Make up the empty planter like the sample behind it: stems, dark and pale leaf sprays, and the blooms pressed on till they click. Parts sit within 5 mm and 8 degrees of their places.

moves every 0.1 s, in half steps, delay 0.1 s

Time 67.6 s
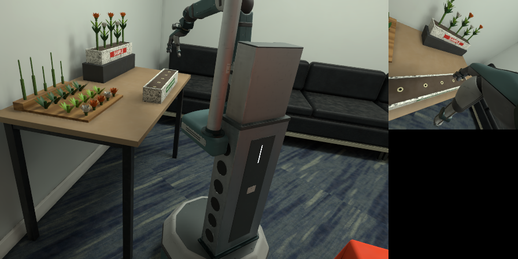C524 R479560631500600500446500584096t515488623i524605624m506606625e544491535

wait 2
Ri501500500
Ri502500500m501500500
Rm502500500
Rm502500500
hold
Ri501500500
hold
Rt500501500i500499500m500499500
R510502500498504500500t500511501i500485501m500488500
R529504500492510500500t500512501i500485501
R549504499488518501500t500514501i500487500m500488500
R564504502484526501500t500513500i500489500m500488500
R572506501482530500500t500512500i500488500m500488500
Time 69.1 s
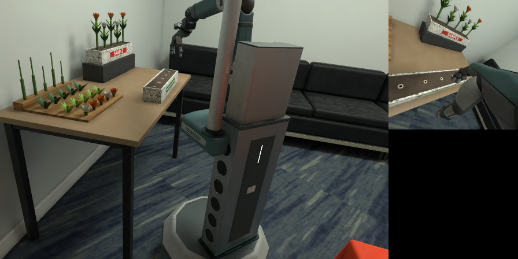C524 R484561631500600495452504588077t515500624i524590625m506594625e545491535

R574508502482530500500t500512500i500494500m500488500
R574510502484530500500t500504500i500495500m500495500
R574508500484530500500t500503500i500497500m500495500
R567508499484528500500t500503500
R560506501487524499500t500511499i500495500m500494499
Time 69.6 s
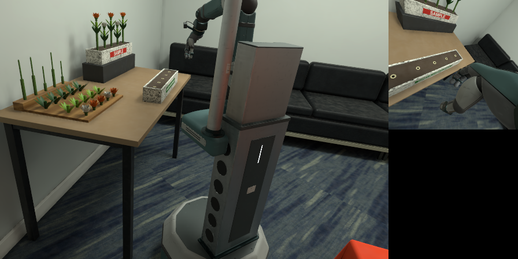C524 R504563630495598479480520596050t515514624i524578625m506580625e547491533

R546504502490518500500t500501500i500499500m500499500
R533502501494512499500t501512498i500494499m500493498
R521502502496508499500t500497500i500502500m500501500
R515502501
R509502502500502500500
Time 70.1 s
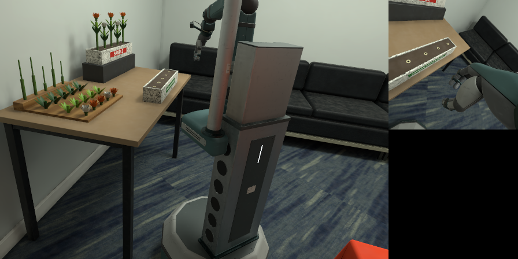C524 R512564630492596473492527596036t516523624i524574625m506574624e548491533

hold
hold
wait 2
B500500501
B502500506
B504500517
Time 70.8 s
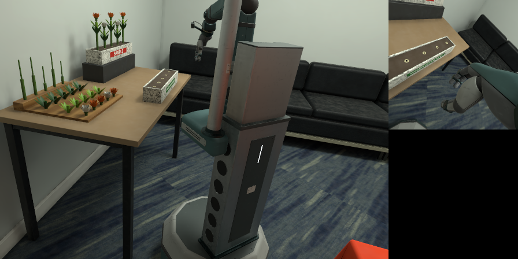C524 R512564630492596473492526596045t515517624i524577625m506577625e548491533

B508500529
R498500498 B510500540
B513501550
B515501559
B518501566
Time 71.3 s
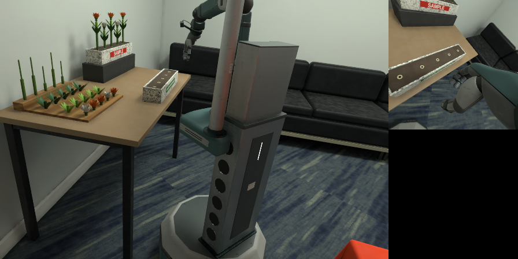C524 R491564626496596472478526594045t515517624i524577625m506577625e541491536

R498500500 B519501571
B520501578
B521502581
B521502582
B521502580
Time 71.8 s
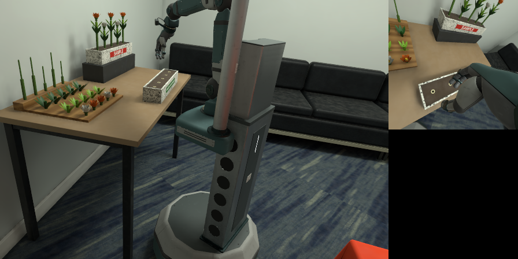C524 R456564611504596472452527584045t515517624i524577625m506577625e529491538

B520502577
B520502574
B518501569
B517501562
B514501555
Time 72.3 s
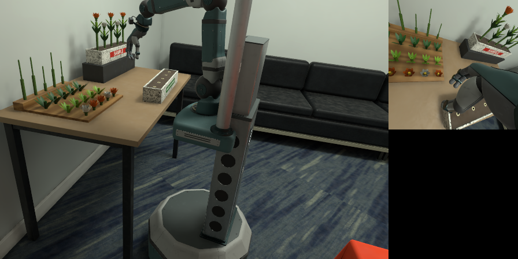C524 R428564588511596474432527568045t515517624i524577625m506577625e517491538

B512501546
B509501535
B506500524
R500500502 B503500512
hold
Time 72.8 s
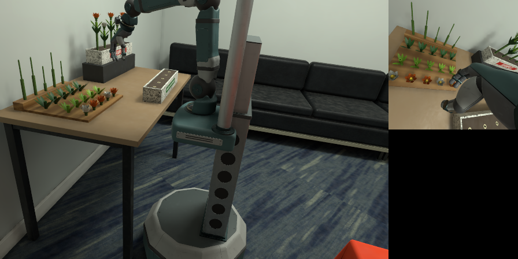C524 R417564577514596476425527560045t515517624i524577625m506577625e512491536

hold
R500500500
hold
hold
R478510511
R454520522500500502500
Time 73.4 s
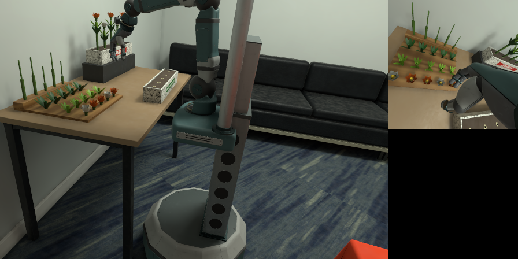C524 R416564577514596476425526560045t515517624i524577625m506577625e511491537

R430532536501502504500
R418536545502504508500
R411538550503506512500
R407538553505506513500
R409538553505506515500
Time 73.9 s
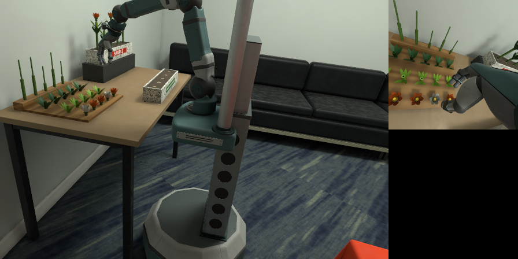C524 R394573589507597477425521563045t515517624i524577625m506577625e491496547

R409538553506508517500
R409538553504508520500
R409538553504508520500
R410538555504508520500
R410538555504508518500
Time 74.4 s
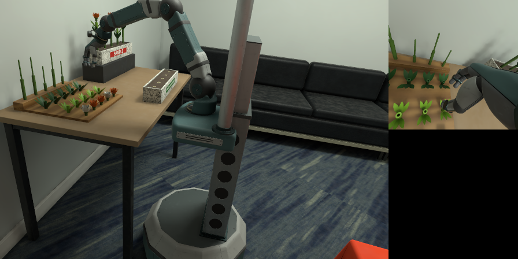C524 R370583602492598481428507568045t515517624i524577625m506577625e473507556

R409540553504506518500
R409542551504506518500
R407542545503504516500
R409544541503502514500
R416544529
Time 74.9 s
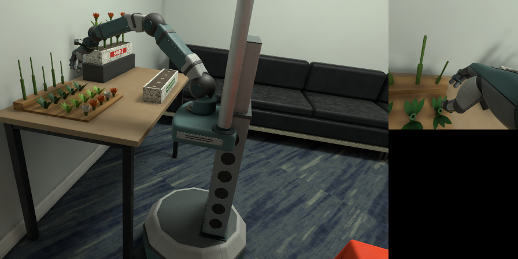C524 R348593613480597483430498571045t515517624i524577625m506577625e459521564

R431540519
R449532509501498504500
R468524503
R482514500
R490508500
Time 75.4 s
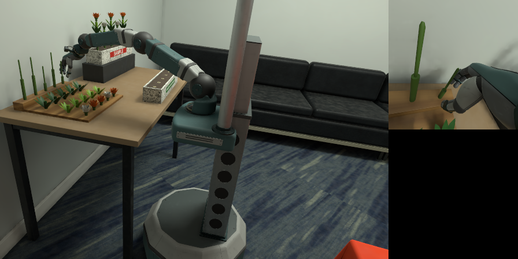C524 R333602616477596484430495571045t515517624i524577625m506577625e447544568

hold
hold
hold
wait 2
R498512498t500505500i500495500m500496500
R493524495500498500500
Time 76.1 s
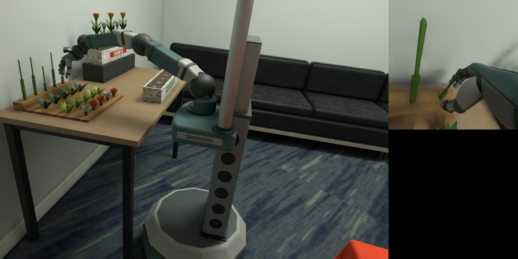C524 R332603616477596484430495571044t515518624i524576625m506576625e446545568

R490528492i500495500m500496500
R490520492500498500500t500504500i500495500m500496500
R492512493i500495500m500496500
Rt500503500i500495500m500496500
Rt500503500i500495500m500496500
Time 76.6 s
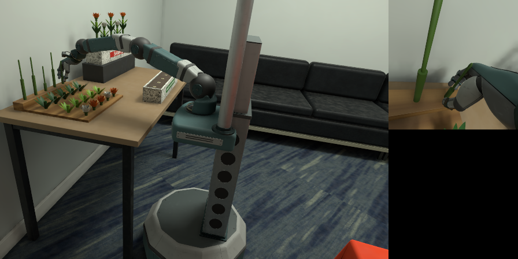C524 R330608615477596484429495570031t515523624i524569625m506570625e445548568

Rt500503500i500495500m500496500
Rt500504500i500495500m500496500
Rt500504500i500495500m500496500
Rt500504500i500495500m500496500
Rt500504500i500494500m500496500
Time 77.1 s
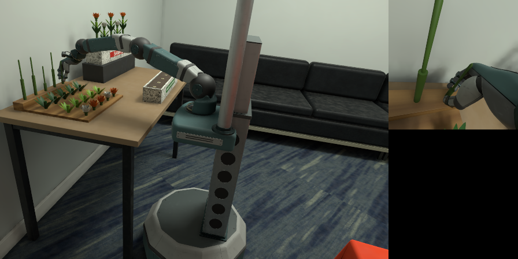C524 R330608615477596484429495570018t516529624i524560626m506564625e445549568

Rt499504500i500494500m500496500
Rt499504500i500494500m500496500
Rt500504500i500494499m500496500
R500496500t500504500m500496500
R500476500t500499500i500499499m500496500
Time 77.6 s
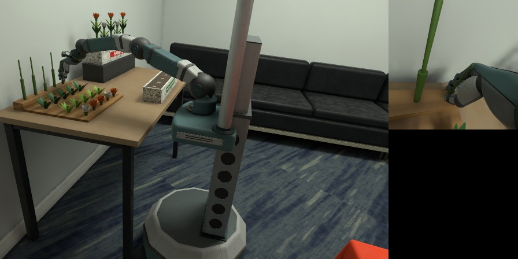C524 R330607615477596484429495570008t515533625i524553626m506558625e445548568

R504452501m500496500
R521434510500502500500t501504499i499498500m501500500
R542432522500504500500t501511497i499496499m500499499
R567442534500508500500t501513496i499495498m500498498
R588456544500512500500t501511497m500496498
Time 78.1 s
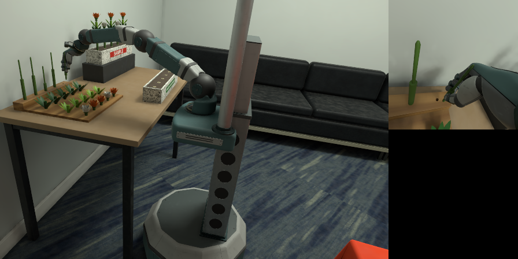C524 R336594618476596485430494571006t515534624i524553626m506557625e448540568

R599470550500514498500t501510497i498494498m500495497
R603478551500514498500t502511497m500494497
R604486553500514498500t502512496i498493497m499494497
R606488554500516498500i498493497
R607492556500516500500
